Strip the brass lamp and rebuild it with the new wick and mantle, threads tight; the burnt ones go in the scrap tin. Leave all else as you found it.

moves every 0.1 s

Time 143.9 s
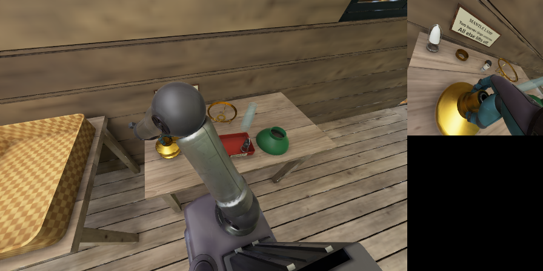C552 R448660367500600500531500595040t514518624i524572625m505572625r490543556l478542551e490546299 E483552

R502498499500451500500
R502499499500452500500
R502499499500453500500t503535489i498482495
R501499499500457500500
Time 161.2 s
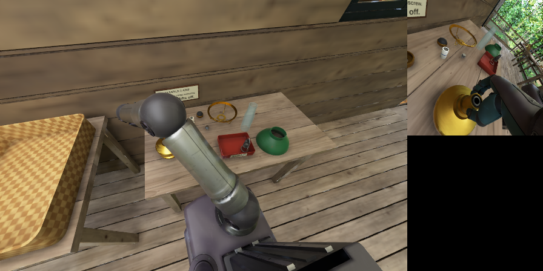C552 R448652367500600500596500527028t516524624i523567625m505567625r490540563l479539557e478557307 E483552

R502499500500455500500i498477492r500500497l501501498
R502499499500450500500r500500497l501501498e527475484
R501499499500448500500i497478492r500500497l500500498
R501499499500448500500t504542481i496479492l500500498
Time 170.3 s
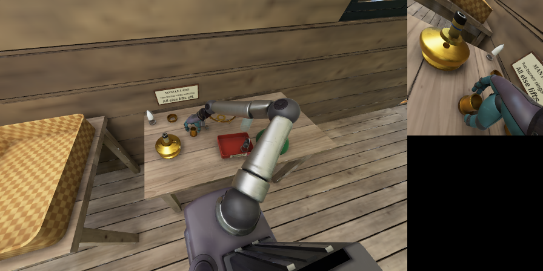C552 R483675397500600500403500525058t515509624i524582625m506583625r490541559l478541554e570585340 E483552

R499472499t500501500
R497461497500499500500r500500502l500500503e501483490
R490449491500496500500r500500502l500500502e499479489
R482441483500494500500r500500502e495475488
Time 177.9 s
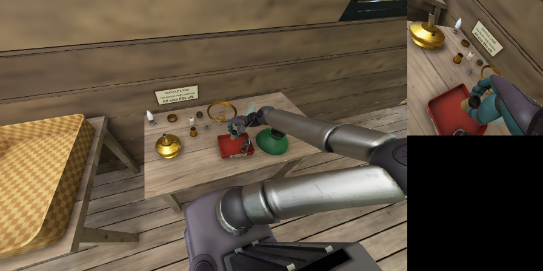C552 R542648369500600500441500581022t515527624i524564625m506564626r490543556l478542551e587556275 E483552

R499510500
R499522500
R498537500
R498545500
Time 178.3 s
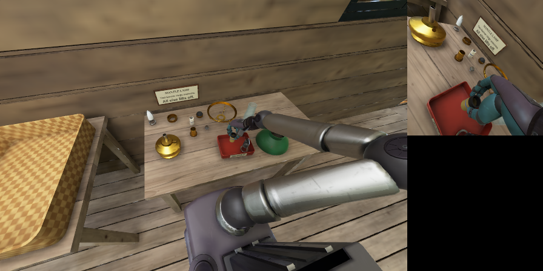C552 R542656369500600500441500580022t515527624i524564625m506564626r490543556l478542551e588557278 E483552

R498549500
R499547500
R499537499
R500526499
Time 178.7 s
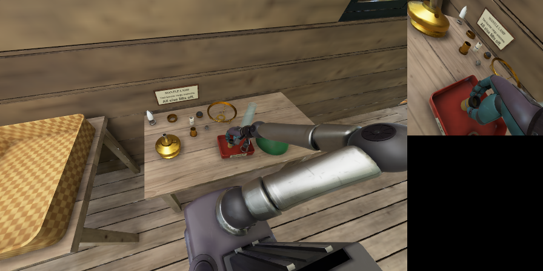C552 R541671369500600500441500580022t515527624i524564625m506564626r490543556l478542551e590562288 E483552

R500514499
hold
hold
hold
Rt500509498i500496499m500495498
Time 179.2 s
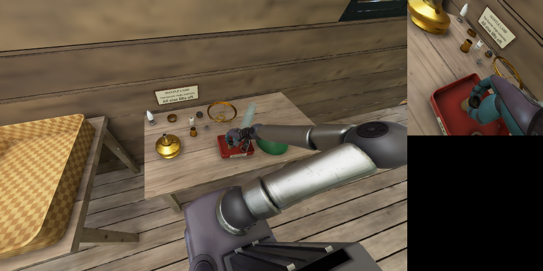C552 R541674369500600500441500581022t515527624i524564625m506564626r490543556l478542551e591563291 E483552

Rt500503500i500499500m500498500
R499500500500499500500t500499500i500501500m500501500
R499499500t500497500i500503500m500503500
R500494500t500495500i500505500m500505500
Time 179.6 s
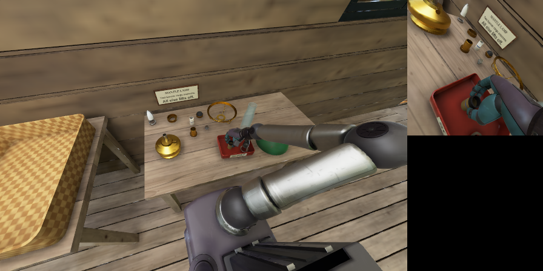C552 R541673369500600500440500580026t515525625i524566625m506566626r490543556l478542551e591563291 E483552

R500486500t500486500i500515500m500516500r500498504l500499501
R499473500t500490500m500513500r500499504l501498505
R496463502500499500500i499508500r500500505l500499504
R486456511500496500500r500499505l500499502
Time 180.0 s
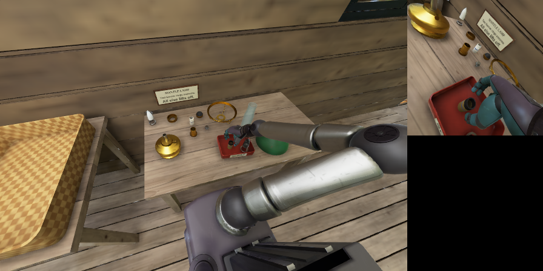C552 R541666369500600500440500580051t515513625i524580626m506580626r490542560l478540555e590561286 E483552

R473454521500493500500r500499505l500500502
R460458533500489500500r500499503
R449465541500487500500t500501500r500500502e489503542
R443473546500485500500l501500502
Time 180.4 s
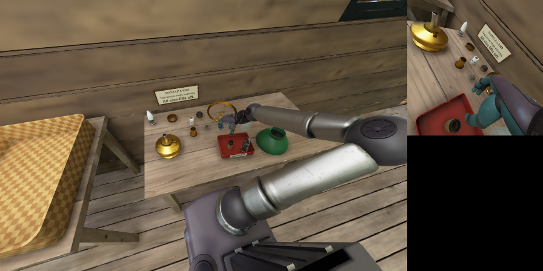C552 R530652379500600500432500573052t515513625i523580626m506580626r490540565l478540557e586559292 E483552

R439480549500485500500
R438487550500485500500
R437493550501485500500l500500501
R437499550501485500500
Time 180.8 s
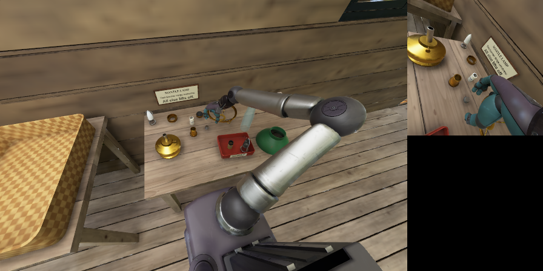C552 R510647396500600499420501560051t515514625i523580626m506580626r490541566l479540559e580564314 E483552

R438505550501485500500
R439513548500485500500
R443522545500486500500e461547561
R453532537501489501500
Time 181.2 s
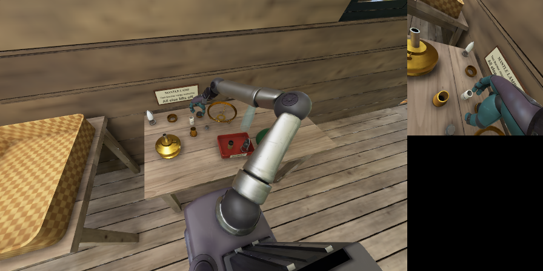C552 R489650413501600499410501545051t515514625i523580626m506580626r490541566l478540559e567576336 E483552

R466539527501492501500
R481537515
R492531506501498500500
R498518501
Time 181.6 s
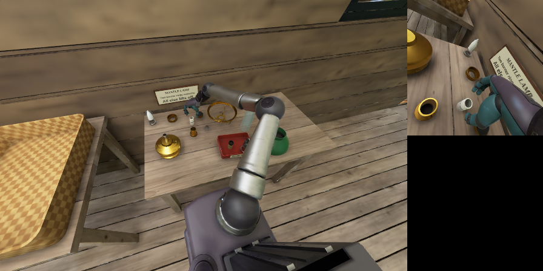C552 R481663420500600499407500538051t515514625i523580626m506580626r490541566l478540559e561588346 E483552

R500509499
hold
R500500499
hold
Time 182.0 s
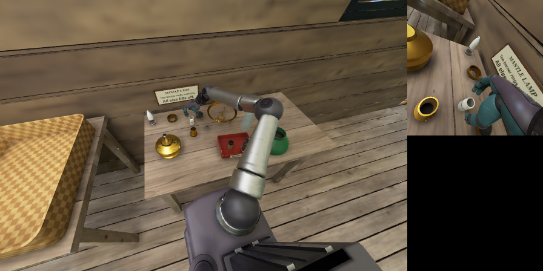C552 R480665420500600500407500538051t515514625i523580626m506580626r490541566l478540559e561590347 E483552

hold
hold
R499505502t500501500i500499500m500498500
R498511504
R498518504
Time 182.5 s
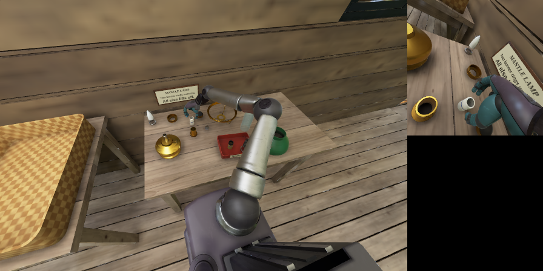C552 R480667421500600500407500538050t515514625i523579626m506579626r490541566l478540559e560591347 E483552

R499521502
R500519500
R500515499
hold
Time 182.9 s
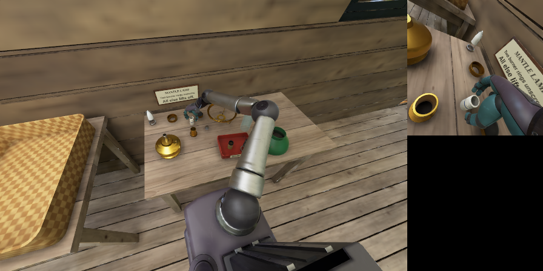C552 R480674422500600500407500538049t515514625i523579626m506579626r490541566l478540559e559594349 E483552

R500504499
hold
hold
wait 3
Rt500512500i500488500m500487500
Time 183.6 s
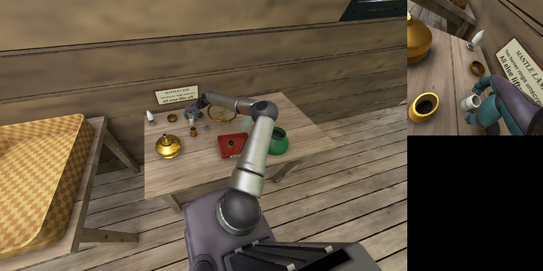C552 R480674422500600500407500538049t515514625i523579626m506579626r490541566l478540559e559595349 E483552

R500499499500499500500
Rt500511500i500487500m500487500
Rt500506500
Rt500501500i500495500m500498500
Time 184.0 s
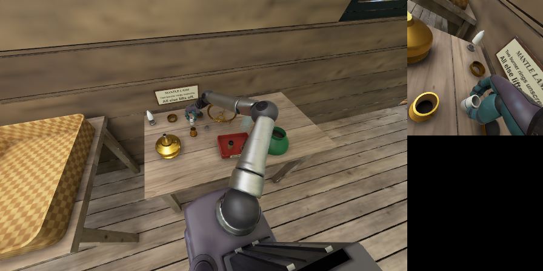C552 R480674422500600500407500537024t515526625i524565626m506564626r490541566l478540559e559595349 E483552

Rt501504498i500498499m500498498
Rt501509497i500497498m500496497r500500498l501500498
R501498500t501513496i499496498m500495497r500500497
R500492499t501511497m500495498r500500497l501500497
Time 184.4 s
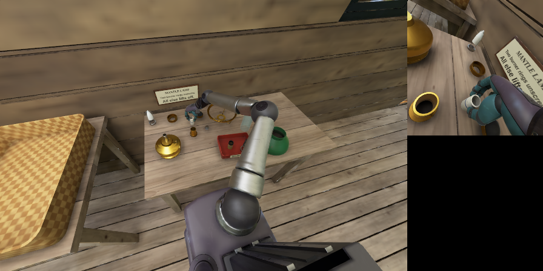C552 R480674422500600500407500537022t515527624i524564625m506564625r490540564l479540557e559595349 E483552

R500483498500499500500i499495499r500500497
R496469493500498500500t501510498i499494499r500500497l500500498
R492455486500496500500r500500497l500500498
R485444474500493500500e502471487
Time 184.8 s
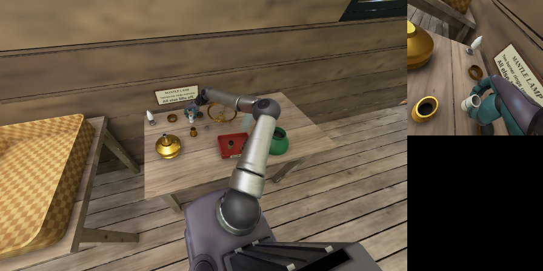C552 R479666420500600500406500535022t515527624i523564626m506564625r490540561l479540555e559590347 E483552

R479439463500490500500r500501497l500501498
R474439454500489500500
R471442448500488500500
R468446443500488500500r500501498l500501498
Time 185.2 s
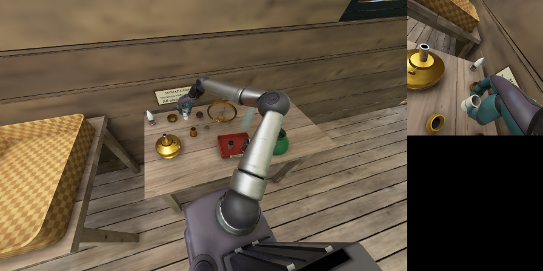C552 R471646407500600500403500524022t515527624i523564626m506564625r490541558l478541553e560578341 E483552

R467451441500488500500
R465456438499488500500e493473484
R464462436499488500500r500501499e491477486
R464471436499489500500e490480488
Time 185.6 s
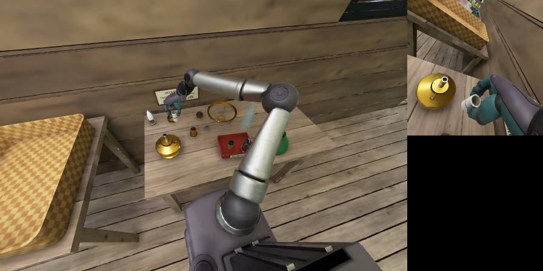C552 R459630387500600500401500510022t515527624i523564626m506564625r490542556l478542551e557568335 E483552

R466483439500490500500
R472500450500492500500
R480515463499494500500
R489523479
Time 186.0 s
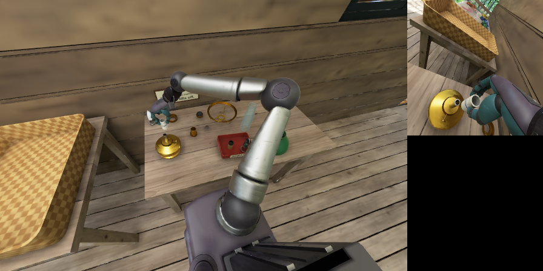C552 R449628369501600500400501500022t515527624i523564626m506564625r490543556l478542551e554563333 E483552

R495524490
R499517496
hold
hold
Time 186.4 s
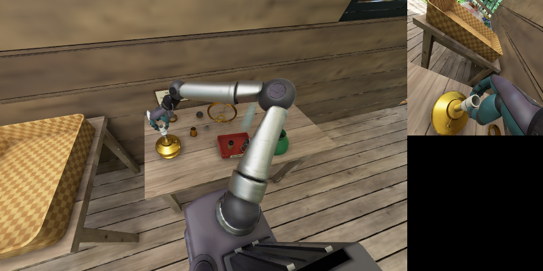C552 R447635367500600499400500499022t515527624i523564626m506564625r490543556l478542551e553565335 E483552

hold
hold
hold
R501499500
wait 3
R500503500498500501500
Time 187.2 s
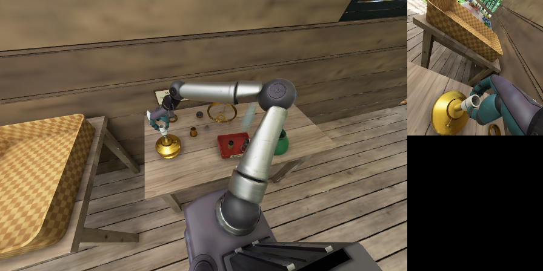C552 R447635367500600499400500499022t515527624i523564626m506564625r490543556l478542551e553565335 E483552

R500506501497500501500
R500508501497500501500
R500507500498500500500
R500506499
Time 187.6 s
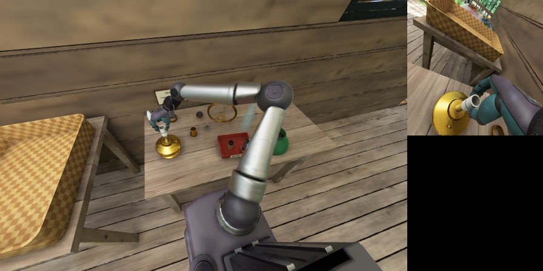C552 R447638367500600496400500499022t515527624i523564626m506564625r490543556l478542551e553567337 E483552

R500505499
R501504499
hold
hold
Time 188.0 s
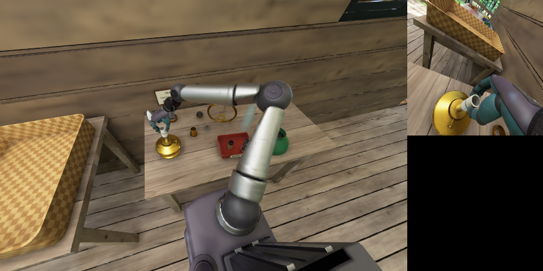C552 R447639367500600496400500499022t515527624i523564626m506564625r490543556l478542551e553568337 E483552

hold
R500509499
R500520499
R500529499
R501532499
